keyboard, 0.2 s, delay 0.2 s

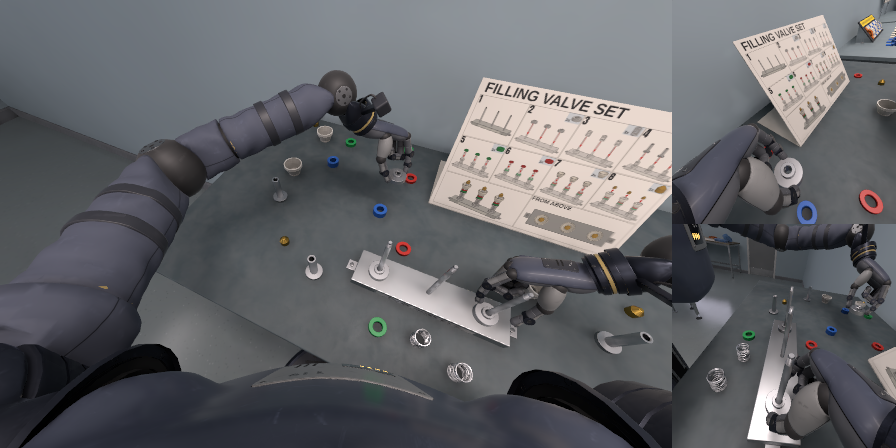R 297 434 104, -28 89 -36, -79 0 62, 31, tips 15 15 125, 15 79 125, 6 44 74, -10 40 65, -21 39 59. L 145 386 403, 24 89 -38, -85 1 -53, 24, tips 15 -19 124, 15 -72 125, 6 -44 63, -10 -42 56, -22 -42 51. Base. Camera 504, 0 83 55, 100 0 0

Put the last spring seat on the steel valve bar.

R> d9 r14 w1 e8 x7 index 1 -2 0 middle 0 0 1 ring 0 0 -1 little 0 0 1 L> d8 r19 s40 e7 x15
